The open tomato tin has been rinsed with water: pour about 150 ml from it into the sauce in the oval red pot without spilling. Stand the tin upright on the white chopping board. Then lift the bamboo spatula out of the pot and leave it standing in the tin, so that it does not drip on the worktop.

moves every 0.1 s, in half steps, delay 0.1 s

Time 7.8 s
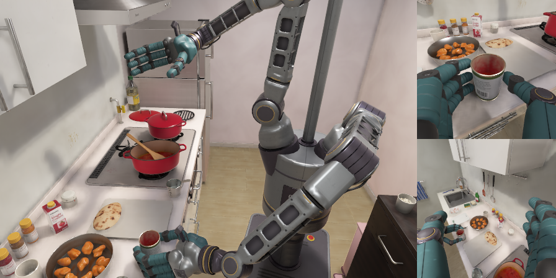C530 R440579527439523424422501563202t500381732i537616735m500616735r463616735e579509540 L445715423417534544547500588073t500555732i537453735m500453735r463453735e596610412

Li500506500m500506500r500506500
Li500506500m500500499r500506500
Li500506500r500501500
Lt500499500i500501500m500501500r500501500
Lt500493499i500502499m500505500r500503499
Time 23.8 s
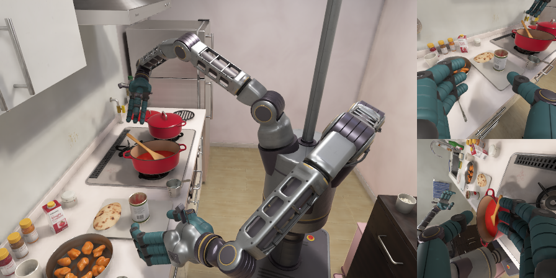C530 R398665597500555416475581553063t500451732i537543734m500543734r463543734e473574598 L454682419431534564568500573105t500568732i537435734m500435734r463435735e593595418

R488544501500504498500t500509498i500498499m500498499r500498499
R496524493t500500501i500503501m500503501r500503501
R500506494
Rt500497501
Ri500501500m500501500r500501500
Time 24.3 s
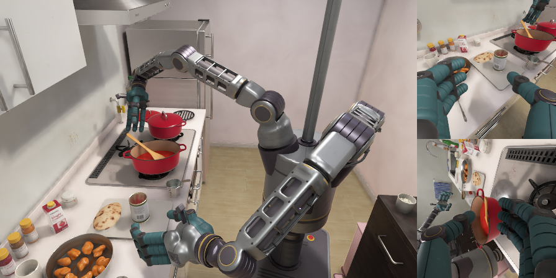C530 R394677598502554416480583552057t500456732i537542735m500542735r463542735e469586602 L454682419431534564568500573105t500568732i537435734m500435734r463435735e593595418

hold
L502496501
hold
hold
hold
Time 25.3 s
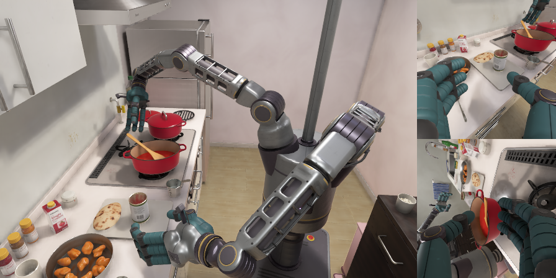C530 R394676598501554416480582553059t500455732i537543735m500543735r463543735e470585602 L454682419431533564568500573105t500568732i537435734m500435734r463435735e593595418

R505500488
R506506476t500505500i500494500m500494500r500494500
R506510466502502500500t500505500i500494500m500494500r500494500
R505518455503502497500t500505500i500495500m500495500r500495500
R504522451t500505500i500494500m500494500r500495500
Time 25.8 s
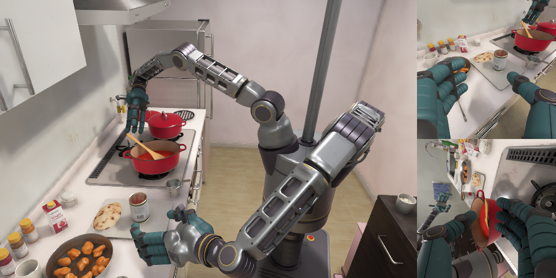C530 R394678594501554416480582553046t500461732i537535735m500535735r463535735e469582599 L454682419431534564568500573105t500568732i537435734m500435734r463435735e593595418

R505526455503500497500t500505500i500495500m500495500r500495500
R503522462504500499500t500505500i500495500m500495500r500495500
R504512476t500505500i500495500m500495500r500495500
R504504484t500505500i500495500m500495500r500495500
R503502495502500500500t500504500i500495500m500495500r500495500
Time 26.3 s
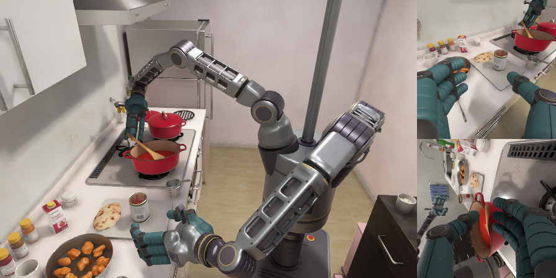C530 R395685584501556417482582555031t500468732i537527735m500527735r463528735e468578594 L454682419431533564568500573105t500568732i537435734m500435734r463435735e593595418

R502498500t500504500i500494500m500495500r500495500
Rt500504500i500494500m500495500r500495500
Rt500504500i500494500m500494500r500494500
Rt500504500i500494500m500494500r500494500
Rt500504501i500494500m500494500r500494500
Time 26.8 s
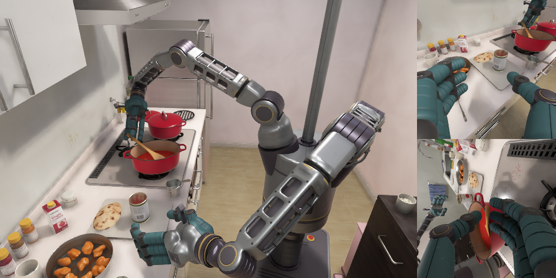C530 R395685583501557418482581556017t500474732i537519735m500519735r463520735e468578593 L454682419431533564568500573105t500568732i537435734m500435734r463435735e594595418

Rt500504501i500494500m500494500r500494500
Rt500505500i500494500m500494500r500494500
Rt500506500m500495500r500495500
Rt500506500
Rt500506500
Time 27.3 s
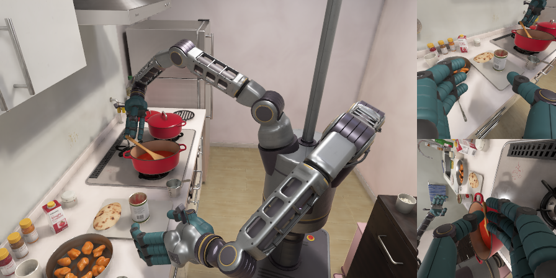C530 R395685583501557418482581556002t500481732i537510735m500511735r463511735e468578593 L454682419431533564568500573105t500568732i537435734m500435734r463435735e594595418

Rt500506500
Rt500505498i500497499m500497499r500497499
Rt500505498
Rt500510495i500492498m500491497r500493498
Rt500516492i500490496m500487495r500491496
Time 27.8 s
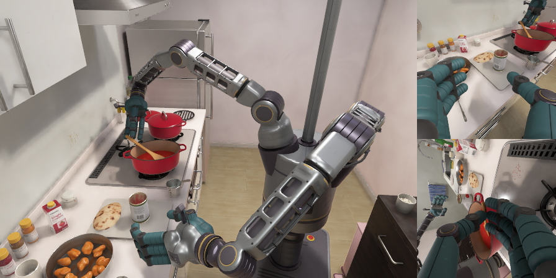C530 R395685583501557418482581556000t500486732i537508735m500510735r463508734e468578593 L454682419431533564568500573105t500568732i537435734m500435734r463435735e594595418

Rt500517492i500491496r500492497
hold
hold
R503498503
hold
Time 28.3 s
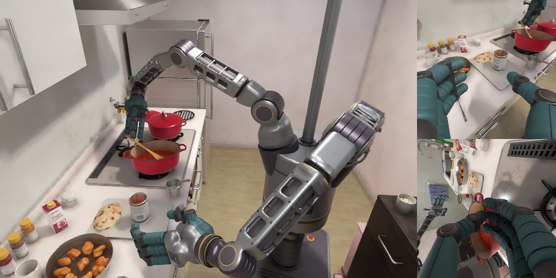C530 R395685583501557418482581556000t500488731i537505734m500510735r463498731e468578593 L454682419431533564568500573105t500568732i537435734m500435734r463435735e594595418

hold
hold
hold
hold
R506486500501500504500
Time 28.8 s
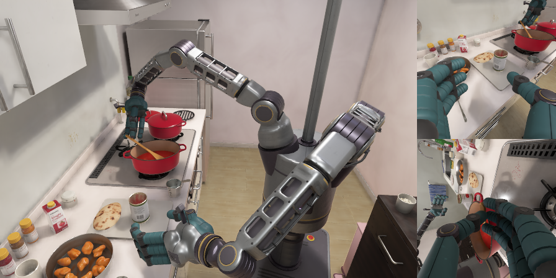C530 R395685583501557418482581555000t500488731i537505734m500510735r463498731e468578593 L454682419431533564568500573105t500568732i537435734m500435734r463435735e593595418

R510472498504500507500
R517450494507500513500
R526430489511500520500m500487495
R535408485515500527500e549388440
R541394481516498531500e556382422
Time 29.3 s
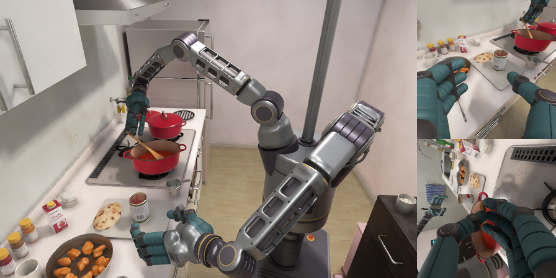C530 R398676581494560420474576559000t500488731i537504733m500510735r463498731e476560586 L454682419431533564568500573105t500568732i537435734m500435734r463435735e593595418

R536390480519498534500e572384426
R530394482519498534500i500495498
R530402482519498534500
R532410481517496533500
R536420478517496533500i500497499m500486495
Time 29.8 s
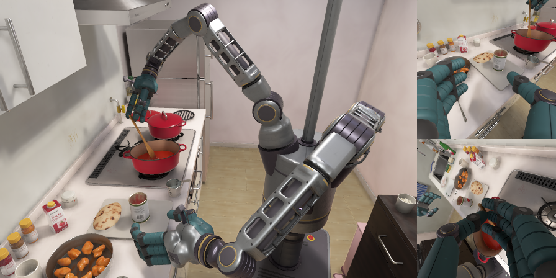C530 R404653577476567430456557570000t500489731i537500732m500511736r463498731e495535573 L454682419431533565568500573105t500568732i537435734m500435734r463435735e593596418

R539430476517498535500t500504498i500507502m500494497r500507502
R543438473517498535500
R546446472519498534500t500506497i500505501m500493497
R546456472517498533500t500514494i500497499m500489496r500498499
R548466471517498533500t500516493i500495498m500488495r500495498
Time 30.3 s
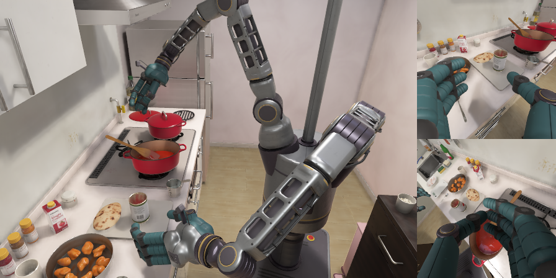C530 R413637571455567441442529576000t500488731i537504733m500511735r463504733e525517564 L454682419431533565568500573105t500568732i537435734m500435734r463435735e593596418

R547476474513498528500t500515493r500496498
R545482476512498524500t500506497i500503501m500492497r500502501
R536486480508498515500t500500499i500506502m500495498r500506502
R525488485504498509500t500497500i500507503m500497499r500507503
R513488493m500497499r500504502
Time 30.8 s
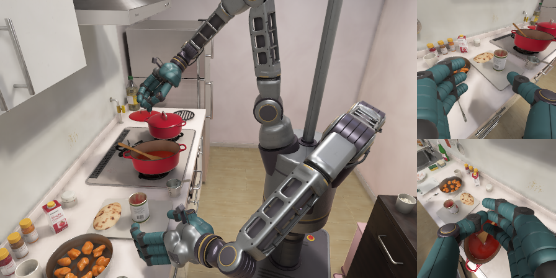C530 R423632564439561449438504578000t500489731i537503732m500512736r463503732e549510559 L454682419431533564568500573105t500568732i537435734m500435734r463435735e593596418

R507490496i500502501
R503488497m500497499
R503488497
R503488495500500500500
R503488497t500502500
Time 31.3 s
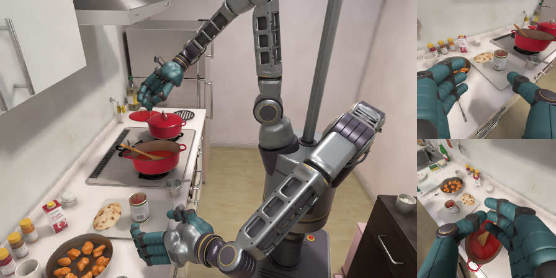C530 R424630562439560449437503578000t500486731i537507734m500511735r463507734e553510558 L454682419431533564568500573105t500568732i537435734m500435734r463435735e593595418

R503488497m500497499
R501488498
R503488497
R503488497
R503488497
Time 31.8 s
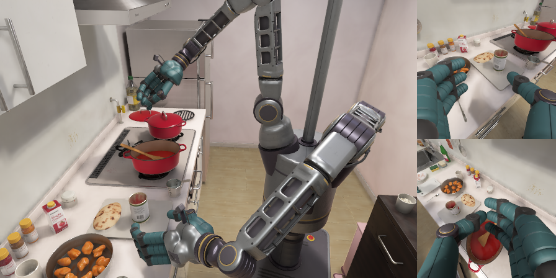C530 R424628561439561449437503578000t500487731i537507734m500512735r463507734e555509558 L454682419431533564568500573105t500568732i537435734m500435734r463435735e593595418

R503488497
R503488495
R503488495
R503490495
R503490497
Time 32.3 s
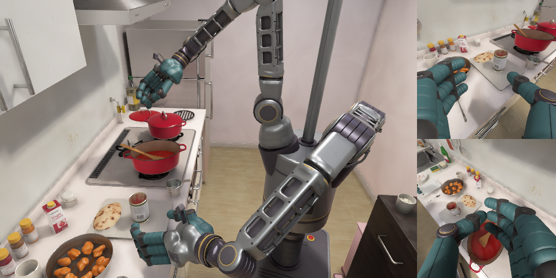C530 R424626560439560449438503578000t500487731i537507734m500512735r463507734e557509557 L454682419431533564568500573105t500568732i537435734m500435734r463435735e593595418

hold
hold
hold
hold
R497502503t500501499i500501500m500498499r500501500
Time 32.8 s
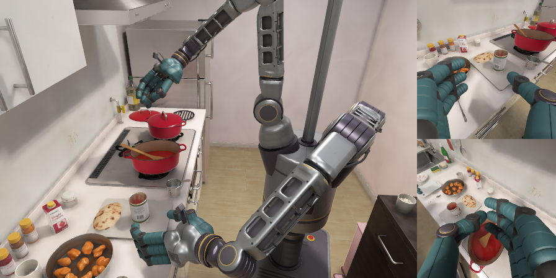C530 R424625559439560449437503578000t500487731i537507734m500512735r463507734e557509557 L454682419431533564568500573105t500568732i537435734m500435734r463435735e593595418

R488508503t500492500i500510501m500507500r500510501
R472520505499502496500t500479500i500525501m500523500r500525501
R461528508500504494500t500470501i500522500m500529500r500522500
R445540510499508488500t500475500i500525500m500521499r500525500
R437550512498512486500t500486500m500512499
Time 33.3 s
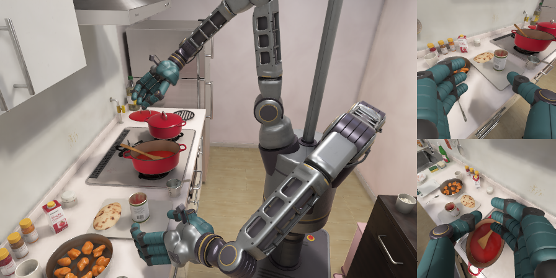C530 R419629560440562449438505579034t500469732i537527735m500531735r463527735e550510559 L454682419431534564568500573105t500568732i537435734m500435734r463435735e593595418

R431556512499516482500t500494500
R431560512499516482500
R431564512501516481500
R431568513501518481500
R435572512499518482500
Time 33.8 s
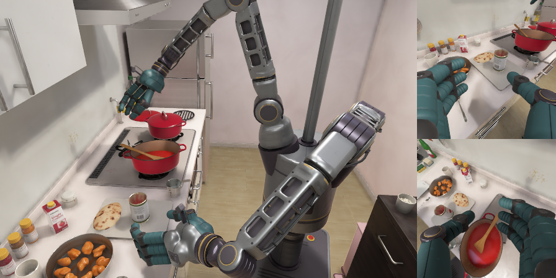C530 R400647563447572455450516585060t500455732i537543735m500543734r463543735e524517563 L454682419431534564568500573105t500568732i537435734m500435734r463435735e593595418

R441574511499518482500
R449576511500516484500
R457572509501514487500
R471566507502510493500
R483556504501508498500
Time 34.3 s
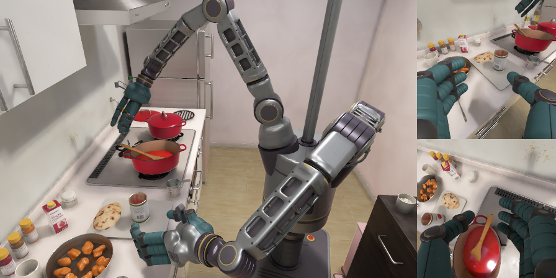C530 R387665565455579459462525589060t500455732i537543735m500543734r463543735e507526564 L454682419431534564568500573105t500568732i537435734m500435734r463435735e594595418

R493538504
R501524504
R503508505502502501500e492506508
hold
R502494501
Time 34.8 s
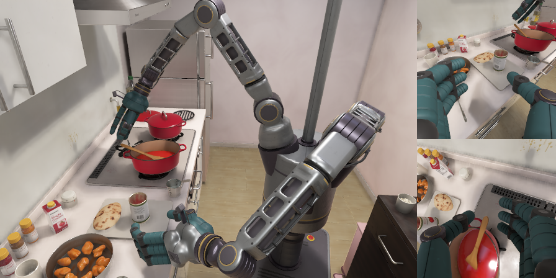C530 R384675566455580461466525591060t500455732i537543735m500543734r463543735e500530565 L454682419431534564568500573105t500568732i537435734m500435734r463435735e593595418

hold
hold
R502502501
R504508499
R505518495
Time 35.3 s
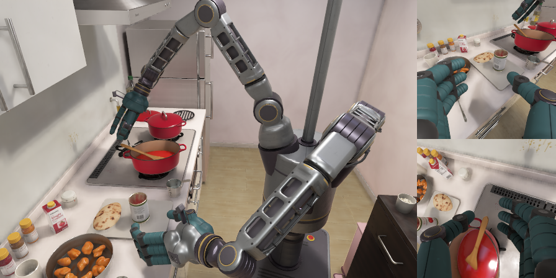C530 R384675566455580462466524591060t500455732i537543735m500543734r463543735e501530566 L454682419431533564568500573105t500568732i537435734m500435734r463435735e593595418

R505522495
R504532493
R504540493
R507546494
R505542503500500500500
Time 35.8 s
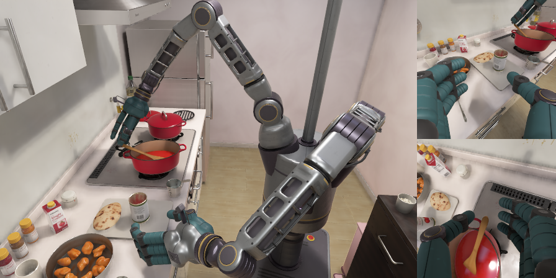C530 R384683564455580462466524591060t500455732i537543735m500543734r463543735e497533566 L454682419431533564568500573105t500568732i537435734m500435734r463435735e593595418

R506528515
R506516523
R507504529500504500500
R509500529497508497500
R512498532497512495500
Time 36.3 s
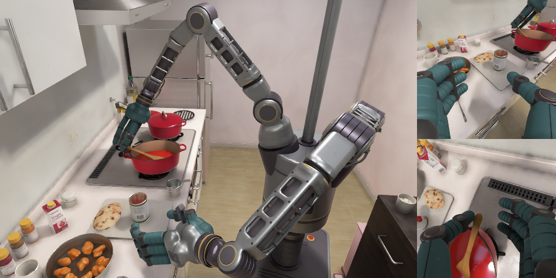C530 R385691567455580462466524591060t500455732i537543735m500543734r463543735e492536568 L454682419431534564568500573105t500568732i537435734m500435734r463435735e593595418

R513500536497514495500
R516500539497516495500
R521500542494518493500
R523496542494518493500
R524494544494518493500
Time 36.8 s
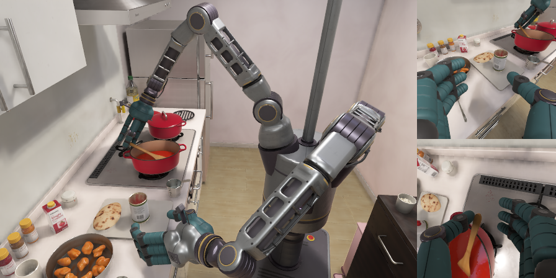C530 R388691576454581464480529593060t500455732i537543735m500543734r463543735e493536569 L454682419431533564568500573105t500568732i537435734m500435734r463435735e593595418

R525494543495518495500
R527494543494518493500
R528494538494516493500
R528492536495516495500
R532494535493516496500
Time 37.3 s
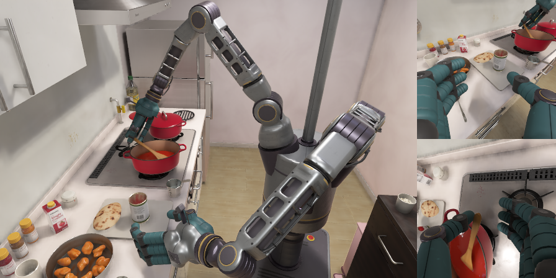C530 R394691586453582467496535594060t500455732i537543735m500543734r463543735e495535571 L454682419431533564568500573105t500568732i537435734m500435734r463435735e593595418

R531492533493516496500
R528494528495514495500
R522494521495512497500
R516496514497508497500
R513496511
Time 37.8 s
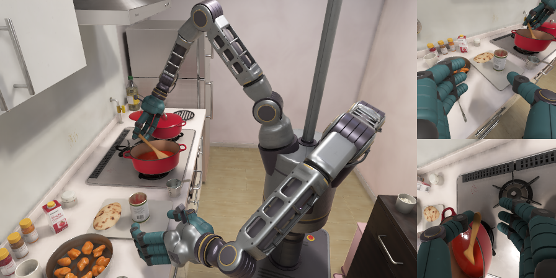C530 R401690594452582469510540591060t500455732i537543735m500543734r463543735e498533572 L454682419431533564568500573105t500568732i537435734m500435734r463435735e593595418

hold
R505496503500500500500
hold
hold
hold
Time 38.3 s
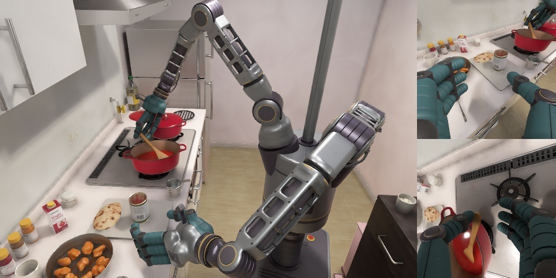C530 R402690595452582469512540591060t500455732i537543735m500543734r463543735e498533572 L454682419431533564568500573105t500568732i537435734m500435734r463435735e593595418

hold
hold
hold
hold
hold
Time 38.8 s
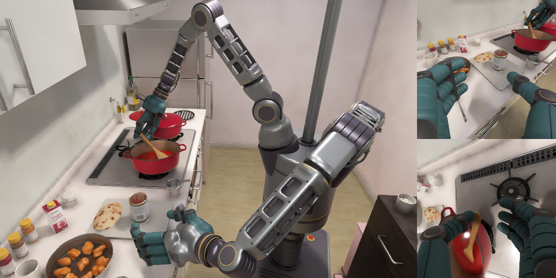C530 R402690595452582470512540591060t500455732i537543735m500543734r463543735e498533572 L454682419431533564568500573105t500568732i537435734m500435734r463435735e593595418

hold
hold
R502496501498498499500
R502494500495496497500
R502494500491490496500
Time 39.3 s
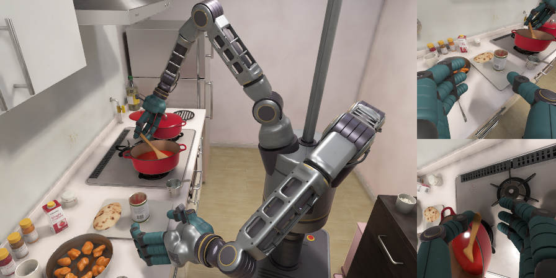C530 R402690595453582468511541590060t500455732i537543735m500543734r463543735e497534572 L454682419431533564568500573105t500568732i537435734m500435734r463435735e593595418

R501494498486486493500
R501496496481482490500
R500494494479478489500
R501494496476474488500
R503492497474474488500
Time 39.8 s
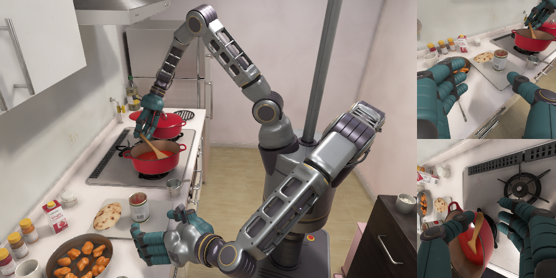C530 R402689593463580454504551586060t500455732i537543735m500543734r463543735e490540576 L454682419431534564568500573105t500568732i537435734m500435734r463435735e593595418

R503494497472474489500
R505494495472474489500
R505494497474474488500
R505494497474474488500
R506494499472474489500
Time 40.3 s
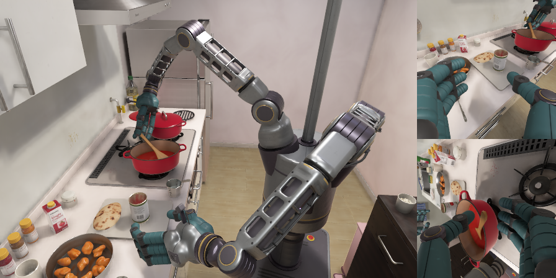C530 R403688591485571432493568573060t500455732i537543735m500543734r463543735e478558585 L454682419431534564568500573105t500568732i537435734m500435734r463435735e593595418

R508496498474476488500
R508496500477480489500
R508494498480484493500
R506496500484490496500
R504496501491494498500
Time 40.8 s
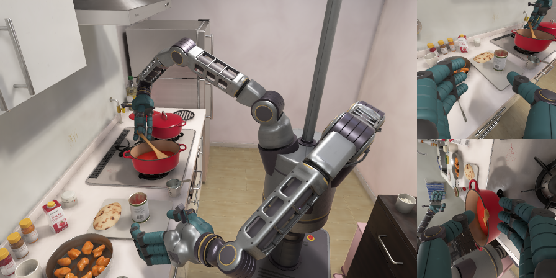C530 R405686590507558418488582557060t500455732i537543735m500543734r463543735e469578595 L454682419431534564568500573105t500568732i537435734m500435734r463435735e594595418

R504496499494496500500
hold
hold
hold
hold
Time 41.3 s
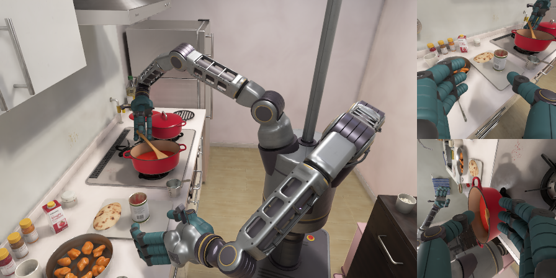C530 R405686590510553416487584552060t500455732i537543735m500543734r463543735e468583597 L454682419431533564568500573105t500568732i537435734m500435734r463435735e593595418

R500496500t500505500i500494500m500495500r500494500
R498498499
Rt500505500i500494500m500495500r500494500
Rt500505500i500494500m500495500r500494500
Rt500505500i500494500m500495500r500494500
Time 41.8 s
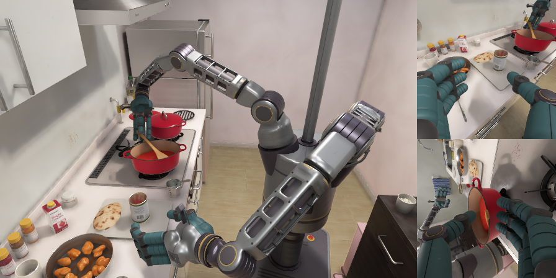C530 R405687590510553416487584552051t500459732i537537735m500538734r463537735e468583597 L454682419431534564568500573105t500568732i537435734m500435734r463435735e593595418

Rt500505500i500494500m500495500r500494500
Rt500505500i500494500m500495500r500494500
Rt500505500i500494500m500495500r500494500
Rt500505500i500494500m500495500r500494500
Rt500505500i500494500m500495500r500494500
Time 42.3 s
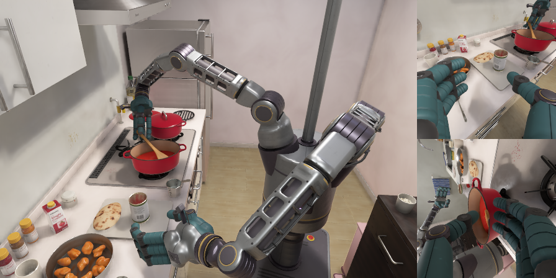C530 R405687590510553416487584552036t500466732i537528735m500530734r463528735e468583597 L454682419431533564568500573105t500568732i537435734m500435734r463435735e593595418

Rt500505500i500494500m500495500r500494500
Rt500505500i500494500m500495500r500494500
Rt500505500i500494500m500495500r500494500
Rt500505500i500494500m500495500r500494500
Rt500505500i500494500m500495500r500494500
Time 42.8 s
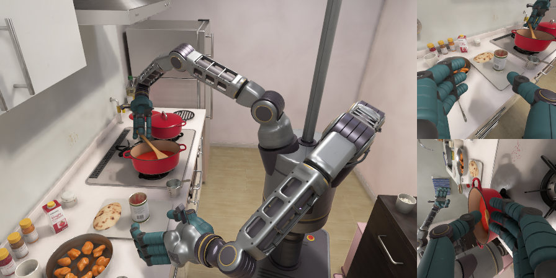C530 R405687590510553416487584552021t500474732i537519735m500523734r463519735e468583597 L454682419431533564568500573105t500568732i537435734m500435734r463435735e593595418

Rt500505500i500494500m500495500r500494500
Rt500505500i500494499m500495500r500494499
Rt500505500m500495500
Rt500505500m500495500
Rt500505500i500499500m500495500r500499500
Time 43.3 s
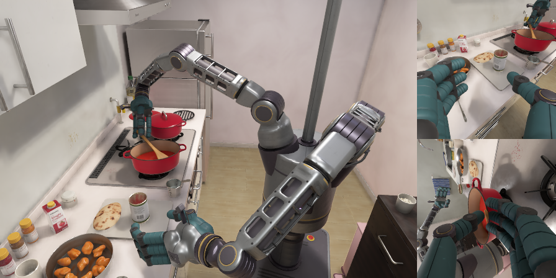C530 R405687590510553416487584552006t500481732i537510734m500516735r463510734e468583597 L454682419431533564568500573105t500568732i537435734m500435734r463435735e593595418

Rt500503499m500498499
Rt500508496i500496498m500495497r500496498
Rt500514493i500493497m500491496r500493497
Rt500515493i500493497m500490496r500493497
Ri500495498m500488495r500495498
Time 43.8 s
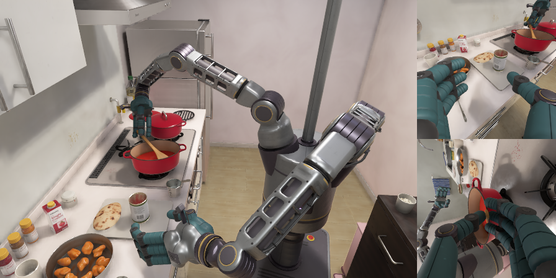C530 R405687590510553416487584552002t500485731i537506733m500515735r463506733e468583597 L454682419431533564568500573105t500568732i537435734m500435734r463435735e593595418

Ri500497499r500497499
Rm500487495
R502498501
Rr500499500
R504490501502502501500
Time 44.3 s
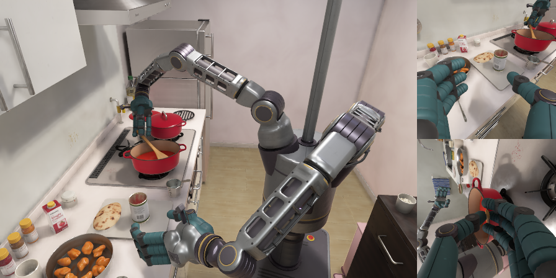C530 R405686590510553416487584552001t500487730i537501731m500516735r463501731e468583597 L454682419431533564568500573105t500568732i537435734m500435734r463435735e593595418

R508480498505502503500
R515460494508502508500
R524438490514502513500
R530418486519504516500t500511495i500499500m500485494
R533410483521504519500
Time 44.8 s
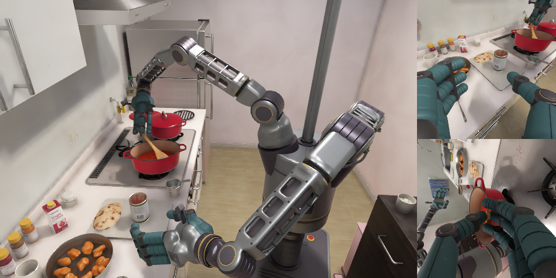C530 R406681588506558419484581556000t500487730i537501731m500516735r463500731e472571592 L454682419431533564568500573105t500568732i537435734m500435734r463435735e593595418

R532410481523504519500
R526410481524502521500
R520410480526502520500
R517412479526502522500
R521416476526504522500
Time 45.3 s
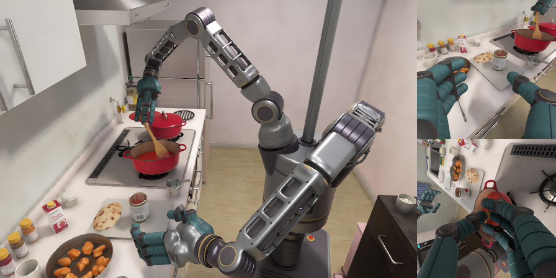C530 R412660584489573432473564572000t500487730i537500731m500516735r463500731e492539577 L454682419431533564568500573105t500568732i537435734m500435734r463435735e593596418

R522422472527504524500
R523428469527504524500
R524436465527504524500
R527444462527506524500
R529450460527506524500
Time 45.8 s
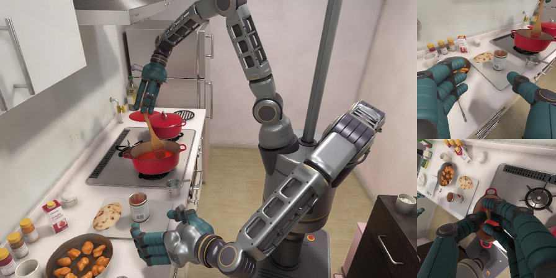C530 R416643577470582452466538586000t500487730i537500731m500516735r463500731e524517564 L454682419431533565568500573105t500568732i537435734m500435734r463435735e593596418

R532456455527506524500
R532464455527504524500
R534476454522504523500
R532484463519504518500t500510496m500484494
R526488473511502512500
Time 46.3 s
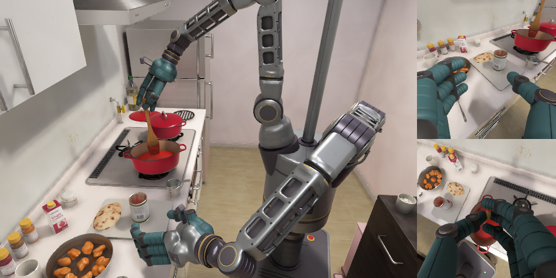C530 R423634566447581475466507594000t500487730i537500731m500516735r463500731e564508554 L454682419431533564568500573105t500568732i537435734m500435734r463435735e593596418

R518486481505500505500
R510488489
R505488495
R503488495500498500500
R503488495
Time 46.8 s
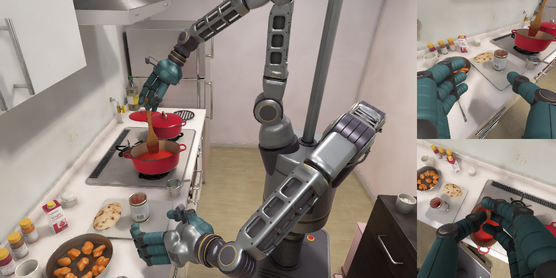C530 R426631562444580479467501594000t500487730i537500731m500516735r463500731e569508552 L454682419431533564568500573105t500568732i537435734m500435734r463435735e593595418

R503488497500500500500
R503488497m500483493r500499500
R501488498
R501488498
R503488497
